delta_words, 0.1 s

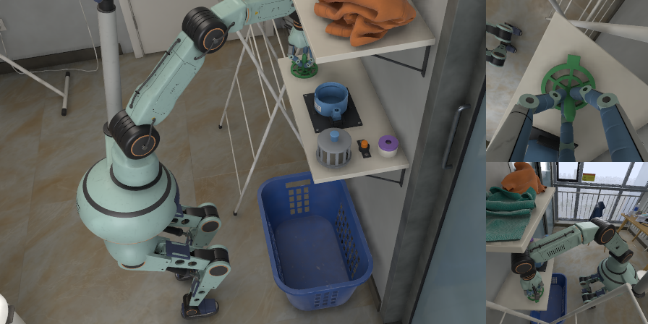R 99 1210 1496, 1 100 1, 98 -1 21, 8, tips 0 -9 146, 12 7 146, -12 7 146. Base. Camera 1245, -7 75 66, 100 9 0

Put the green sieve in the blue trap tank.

R up 10 near 2 ccw 1 open 2t500520488i475486482m525486482 B500500500
